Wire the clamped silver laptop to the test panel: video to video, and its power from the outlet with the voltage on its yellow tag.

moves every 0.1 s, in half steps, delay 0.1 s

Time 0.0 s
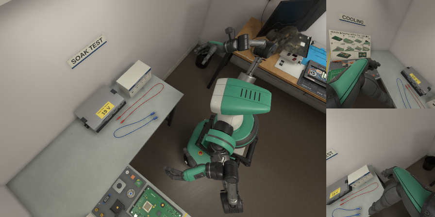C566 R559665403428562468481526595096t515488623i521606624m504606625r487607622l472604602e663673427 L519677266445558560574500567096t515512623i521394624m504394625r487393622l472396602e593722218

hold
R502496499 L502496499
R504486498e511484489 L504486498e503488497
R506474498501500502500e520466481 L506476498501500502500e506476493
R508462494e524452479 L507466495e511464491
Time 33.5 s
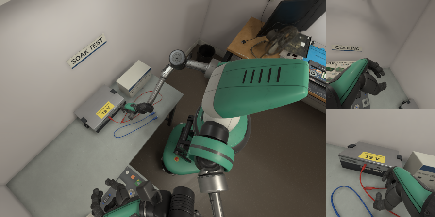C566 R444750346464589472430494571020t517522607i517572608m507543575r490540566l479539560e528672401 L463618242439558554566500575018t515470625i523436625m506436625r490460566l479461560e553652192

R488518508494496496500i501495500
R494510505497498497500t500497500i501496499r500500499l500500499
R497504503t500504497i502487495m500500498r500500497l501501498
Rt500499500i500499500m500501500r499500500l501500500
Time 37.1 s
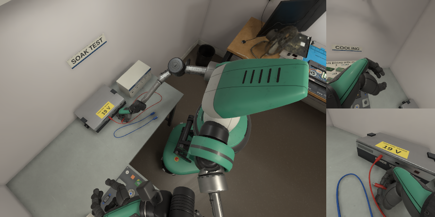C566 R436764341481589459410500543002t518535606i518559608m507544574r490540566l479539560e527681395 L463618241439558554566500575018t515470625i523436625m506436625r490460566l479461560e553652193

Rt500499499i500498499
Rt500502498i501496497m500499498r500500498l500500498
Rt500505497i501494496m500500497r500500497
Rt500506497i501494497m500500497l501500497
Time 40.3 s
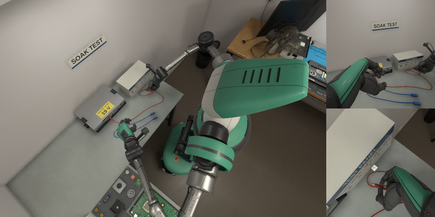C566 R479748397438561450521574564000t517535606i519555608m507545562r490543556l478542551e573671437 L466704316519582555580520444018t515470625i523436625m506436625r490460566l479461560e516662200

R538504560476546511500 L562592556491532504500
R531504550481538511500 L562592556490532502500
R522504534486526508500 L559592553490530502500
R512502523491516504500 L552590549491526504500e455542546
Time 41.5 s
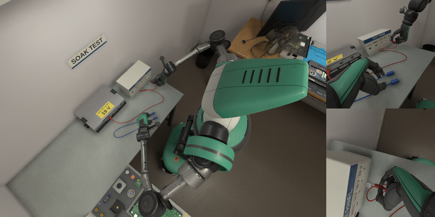C566 R487748412417546468533586538000t517535606i519555608m507545562r490543556l478542551e592671440 L486749340533588533549514414018t515470625i523436625m506436625r490460566l479461560e495686222

Rt500505498
hold
L500500500
L506504504497498499500
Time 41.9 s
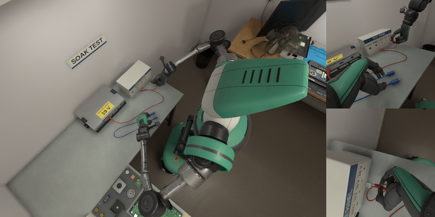C566 R487748412417546467533586538000t517535606i519555608m507545562r490543556l478542551e592671440 L486749340533588533550514414018t515470625i523436625m506436625r490460566l479461560e495686222

L515510509497496497500
L524520515494492496500
L530526517494490496500
L527526516495490498500
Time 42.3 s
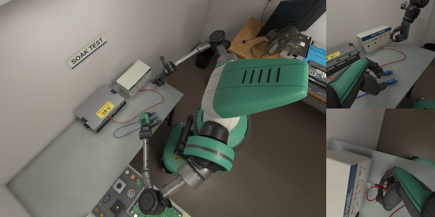C566 R487748412417546467533586538000t517535606i519555608m507545562r490543556l478542551e592671440 L490752342534589532553510416018t515470625i523436625m506436625r490460566l479461560e495689224

L521526513497494499500
L515526509497498499500
L509524505
L506516504
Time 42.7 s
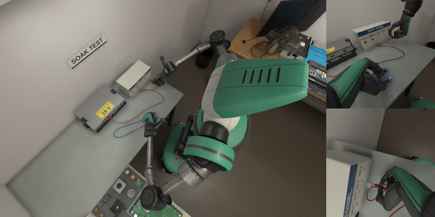C566 R487748412417546467533586538000t517535606i519555608m507545562r490543556l478542551e592671440 L494758345534589531557507418018t515470625i523436625m506436625r490460566l479461560e496695227

L505512502
hold
hold
hold
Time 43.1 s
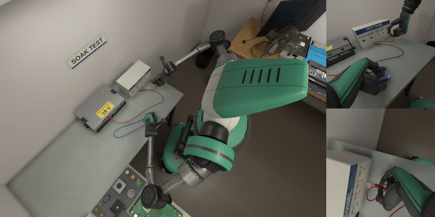C566 R487748412417546467533586538000t517535606i519555608m507545562r490543556l478542551e592671440 L495760345534589531556507418018t515470625i523436625m506436625r490460566l479461560e496697228

hold
Lt500498500i500501500
Lt500494500i500505500m500504500
Lt500494500
Lt500494500i500505500m500505500
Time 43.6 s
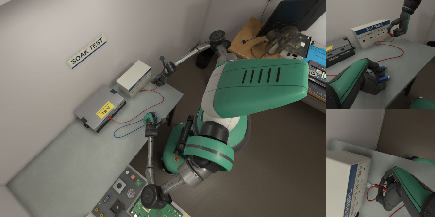C566 R487748412417546467533586538000t517535606i519555608m507545562r490543556l478542551e592671440 L495760345534589531556507418016t515468625i524438626m506437625r490460566l479461560e496697228

Lt500495500i500506500m500505500
Lt500499500i500502500m500505500
Lt500493498i499503499m500502499r500500499
Lt501484494i499506497m500505497r500500497l500500498
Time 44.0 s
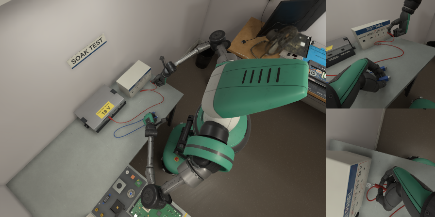C566 R487748412417546467533586538000t517535606i519555608m507545562r490543556l478542551e592671440 L495760345534589531556507418008t515464625i524442626m506441626r490460566l479461560e496696228

Lt502476490i498510496m499508495l501500497
Li498511495m499509495r500500497
Lt502477491i498513496m499511495r500500497l501499497
Li498513495r500500497
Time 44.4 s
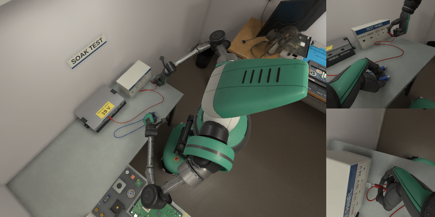C566 R487748412417546467533586538000t517535606i519555608m507545562r490543556l478542551e592671440 L495760345534589531556507418005t515462624i524442626m506441625r490460563l479461557e496696228

Lr500500497l500500498
Li497512495r500500497l500500498
L500496500
L500488500t503477490r500499497l500499498
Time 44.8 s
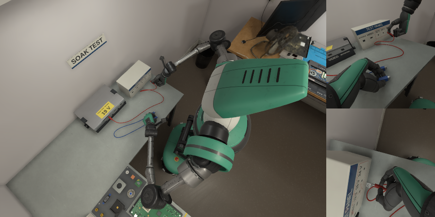C566 R487748412417546467533586538000t517535606i519555608m507545562r490543556l478542551e592671440 L495760345534589531556507418005t515462625i524443625m506442625r490460560l479460554e496696228

L496478500497496499500
L491472500494490496500
L482470499490482491500r499499499l500499499
L471472500485472485500
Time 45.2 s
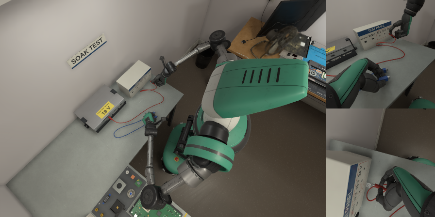C566 R487748412417546467533586538000t517535606i519555608m507545562r490543556l478542551e592671440 L494756345534589530559504420005t515462624i524443625m506442625r491459557l479459552e496695228

L461476502480464480500e482492523
L455482502476458476500r500498499l500500499
L450486500474454472500
L449490499477454469500
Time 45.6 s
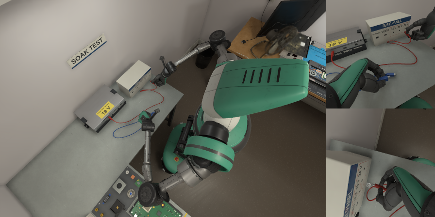C566 R487748412417546468533586538000t517535606i519555608m507545562r490543556l478542551e592671440 L488751345538588527575488434005t515462624i524443625m506442625r490458557l478458552e493694232

L449490499481454467500
L451492498483454466500
L448492497485454465500
L448494497489454465500
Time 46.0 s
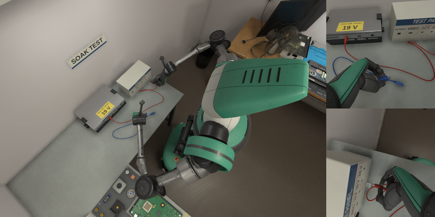C566 R487748412417546467533586538000t517535606i519555608m507545562r490543556l478542551e592671440 L477749345550582528586460467005t515462624i524443625m506442625r490457556l478459551e489694239

L450496496493454464500
L452496495496452462500
L450496496501452462500e493498514
L452500495503454463500
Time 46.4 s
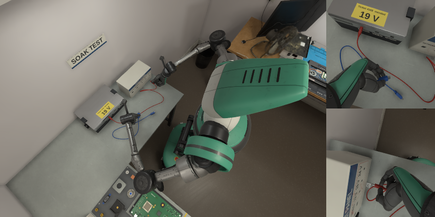C566 R487748412417546467533586538000t517535606i519555608m507545562r490543556l478542551e592671440 L465747345559568544574433504005t515462624i524443625m506442625r490457556l478459551e487695244

L451502493506454464500
L453502493510454463500
L456502494513454466500
L456502494516452467500
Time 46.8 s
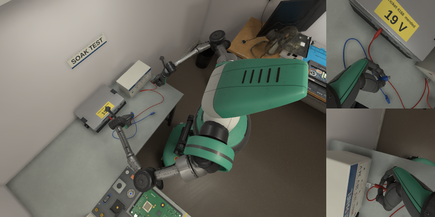C566 R487748412417546467533586538000t517535606i519555608m507545562r490543556l478542551e592671440 L454747344556549567547415523005t515462624i524443625m506442625r490457556l478459551e487696246

L456504494520452467500
L456506495522454471500
L461506496522458475500
L467504495521462478500
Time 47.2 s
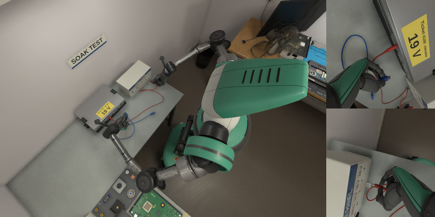C566 R487748412417546467533586538000t517535606i519555608m507545562r490543556l478542551e592671440 L444747344537526589516404521005t515462624i524443625m506442625r490457556l478459551e490700245

L474502496517472484500
L483502497511482491500
L491500500506490495500
hold
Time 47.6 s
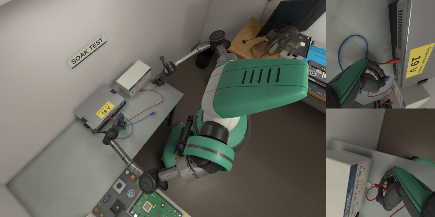C566 R487748412417546467533586538000t517535606i519555608m507545562r490543556l478542551e592671440 L437747344519511598500401511005t515462624i524443625m506442625r490457556l478459551e492703244

L500500500500498500500
hold
hold
L494502505
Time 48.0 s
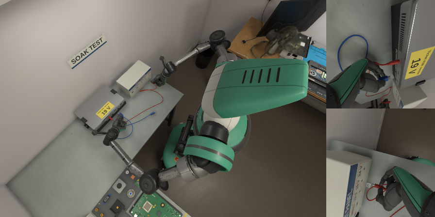C566 R487748412417546467533586538000t517535606i519555608m507545562r490543556l478542551e592671440 L437747344517509598499400510005t515462624i524443625m506442625r490457556l478459551e493704244

L488504512499502498500
L480506518
L477506521501502497500
L478504519
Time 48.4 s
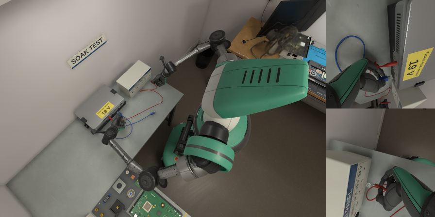C566 R487748412417546468533586538000t517535606i519555608m507545562r490543556l478542551e592671440 L435748345518510598498401510005t515462624i523443625m506442625r490457556l478459551e491704248

L482500514
L489498509
L492498506
hold
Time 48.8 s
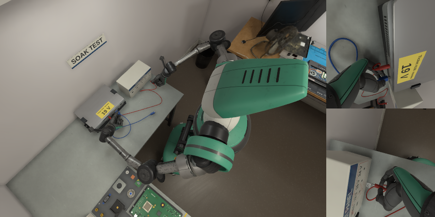C566 R487748412417546467533586538000t517535606i519555608m507545562r490543556l478542551e592671440 L431749349518509598497401510005t515462624i523443625m506442625r490457556l478459551e489703255

hold
hold
L495498504t505465482i497518492m499516491r500500501l500500501
L492496508500498500500t508454470i495525488m499523487
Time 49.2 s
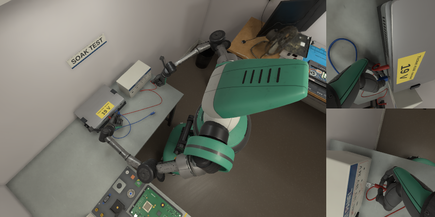C566 R487748412417546467533586538000t517535606i519555608m507545562r490543556l478542551e592671440 L430749349518509598497401510005t515462624i523443625m506442625r490457556l478459551e489703256

L488494512t508453468i495525487m500523486
L483492516500500500500r500500499l501500500
L481490517500500500500
L484490518t510454469i496526487m500524486
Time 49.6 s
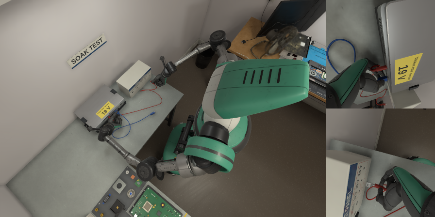C566 R487748411417546468533586538000t517535606i519555608m507545562r490543556l478542551e592671440 L428749350518510598496401510004t513461624i522443625m505441625r490457556l478459552e489702258

L489492514
hold
hold
hold
L496496506501500502500t509458473i496524488m500522487r500500501
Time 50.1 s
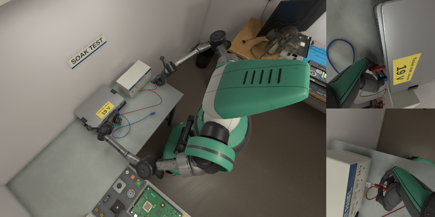C566 R488748411417546468533586538000t517535606i519555608m507545562r490543556l478542551e592671440 L428749351518510598496401511003t512460624i523443626m505441625r490457556l478458551e488702260

L501498502500500500500t506476488i499512494m500512494r500502503l500500502
L501498502t503500499i500499499m501499499r500503506l501503505
L500498500t501509501i500493500m501495501r500502508l500502504
L498498495t501510501i500493501m501494501l500501503
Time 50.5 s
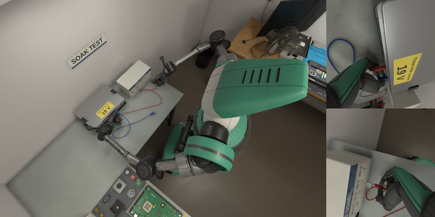C566 R487748412417546468533586538000t517535606i519555608m507545562r490543556l478542551e592671440 L428749351518510598495401511007t514463623i524441625m505440625r490459560l479460555e488702259

L496496486t501510501i500494501m501495501r500500504l500500502
L501494473497504503500t500504500i500496500m500498500e497490477
L509488465494510507500t501500500m500501500l500500502
L523480463490520511500t500498500
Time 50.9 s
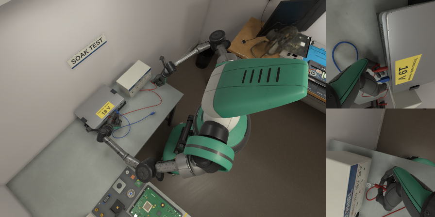C566 R487748412417546467533586538000t517535606i519555608m507545562r490543556l478542551e592671440 L428748347520512597497401513022t515472624i524434626m506435626r490460566l478461557e488701256

L539474469485530515500i500501500l500500502
L554466478482540523500
L566462486479548527500i500502500l501500501
L569464489481550530500i500502500
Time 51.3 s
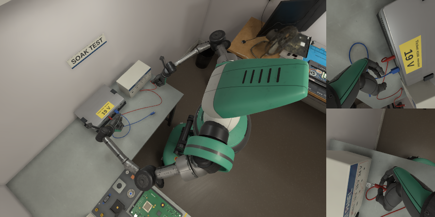C566 R487748412417546467533586538000t517535606i519555608m507545562r490543556l478542551e592671440 L439742340540527588516404522020t515470624i524434625m506436626r490460566l478461559e488697248

L567466492483550531500
L566470495487552534500
L563474498489552535500
L559480500493550534500
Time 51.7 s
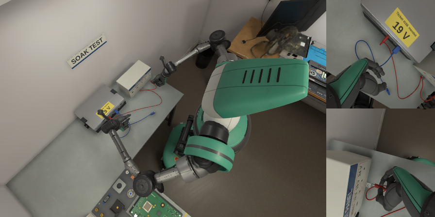C566 R487748412417546467533586538000t517535606i519555608m507545562r490543556l478542551e592671440 L454736338559549564548415521019t515470624i524436625m506436626r490460566l479461559e487692242

L558484503496550535500e498484486
L553490505501550537500e498486486
L550496508503550536500
L544502511507550534500
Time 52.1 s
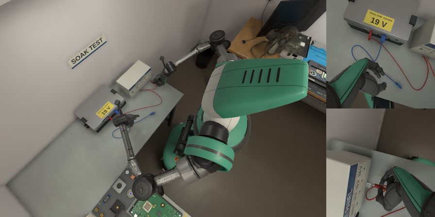C566 R487748412417546467533586538000t517535606i519555608m507545562r490543556l478542551e592671440 L465734337563565543570429503019t515470624i524436625m506436626r490460566l479461559e487689239

L541506514509550535500
L538514516513548534500
L535518519516548532500
L531524521520550530500
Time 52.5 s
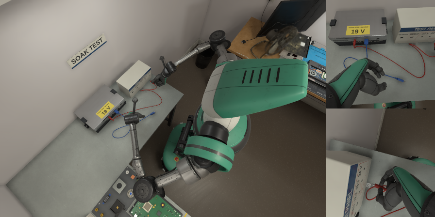C566 R487748412417546467533586538000t517535606i519555608m507545562r490543556l478542551e592671440 L474737340555580523582454465019t515470624i524436625m506436626r490460566l479461559e488690237

L528528523522550530500
L526532524523548527500
L524534524526548524500e510512493
L519532522527544521500
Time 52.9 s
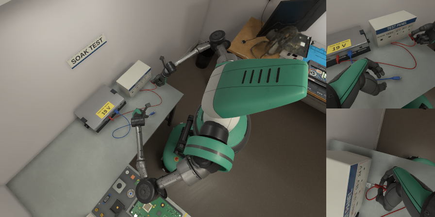C566 R487748412417546467533586538000t517535606i519555608m507545562r490543556l478542551e592671440 L480743345545587518569479431019t515470624i524436625m506436626r490460566l479461559e490694235

L513530518525538517500
L508522514518528512500
L504514509512518508500
L502506505
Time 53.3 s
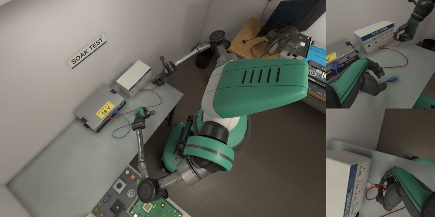C566 R487748412417546467533586538000t517535606i519555608m507545562r490543556l478542551e592671440 L483749349540589521550498413019t515470624i524436625m506436626r490460566l479461559e492696235

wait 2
L500500500500500500500
hold
L503500501
L509506505
L518514512
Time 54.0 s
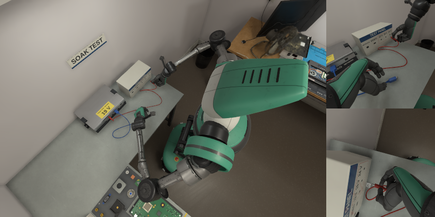C566 R487748412417546467533586538000t517535606i519555608m507545562r490543556l478542551e592671440 L483750350540589522548500412019t515470624i524436625m506436626r490460566l479461559e492697235

L524524515
L527530516500498500500
L522532514
L515530509
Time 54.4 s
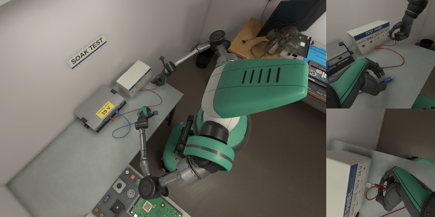C566 R487748412417546467533586538000t517535606i519555608m507545562r490543556l478542551e592671440 L488755353540589522549500413019t515470624i524436625m506436626r490460566l479461559e493700237

L509522505
L505514502
hold
L500502500
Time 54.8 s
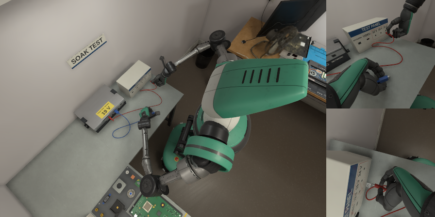C566 R487748412417546467533586538000t517535606i519555608m507545562r490543556l478542551e592671440 L490759354540589522549500413019t515470624i524436625m506436626r490460566l479461559e494703239

hold
Lm500499500
Lt500497500i500503500m500503500
Lt500495500i500505500m500505500
Lt500495500i500505500
Lt500495500i500505500m500505500
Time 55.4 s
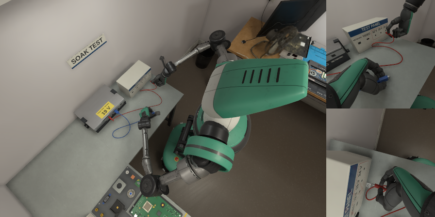C566 R487748412417546467533586538000t517535606i519555608m507545562r490543556l478542551e592671440 L490760354540589522549500413012t515467624i524440626m506440625r490460566l479461559e494703239

Lt500495500i500505500m500505500
Lt500500499m500505500
Lt501492497i499504498m500503498l500500499
Lt502483493i498507496m499506496r500500497l500500497
